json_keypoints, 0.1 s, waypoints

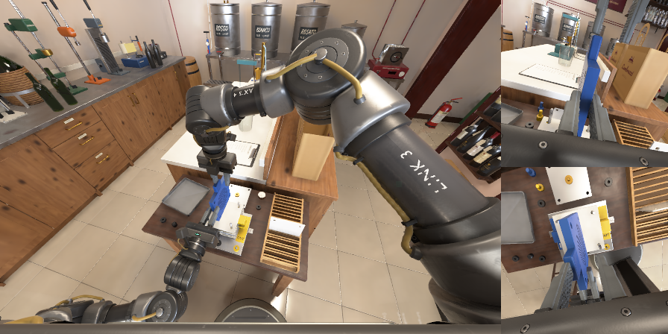R 502 104 1166, 0 0 -100, -27 -96 0, 34. L 444 136 1072, 96 -27 0, -27 -96 5, 14. Base. Head 0 46. Camera 130 2 1617, 70 0 -72, 0 -100 0
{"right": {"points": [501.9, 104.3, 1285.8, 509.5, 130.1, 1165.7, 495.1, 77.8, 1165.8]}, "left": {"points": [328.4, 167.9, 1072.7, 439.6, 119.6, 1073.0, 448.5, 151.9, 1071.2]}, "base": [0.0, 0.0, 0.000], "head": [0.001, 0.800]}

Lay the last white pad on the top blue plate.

{"right": {"points": [502.1, 33.9, 1265.8, 507.9, 54.0, 1145.8, 496.8, 13.9, 1145.8]}, "left": {"points": [328.4, 169.9, 1064.0, 441.6, 129.0, 1068.3, 446.5, 146.5, 1060.0]}, "base": [0.6, 0.0, 0.000], "head": [-0.014, 0.800]}
